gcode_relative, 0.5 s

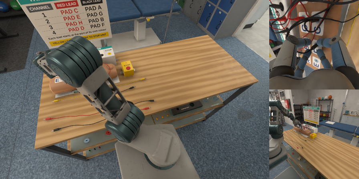R 610 338 941, 53 0 -85, -59 71 -38, 30, tips 0 -25 157, 24 0 157, 0 24 157, -25 0 158. Base. Head -18 56. Camera 7 141 1526, 53 -17 -83, -31 -95 0

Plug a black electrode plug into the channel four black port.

G91 G1 X-2.5 Y0.8 Z5.3 A0.0 B0.0 C0.0 S33.1
M100 (thumb) 0.0 -1.1 0.0
M100 (index) -0.6 0.0 -0.5
M100 (middle) 0.0 -0.9 -0.5
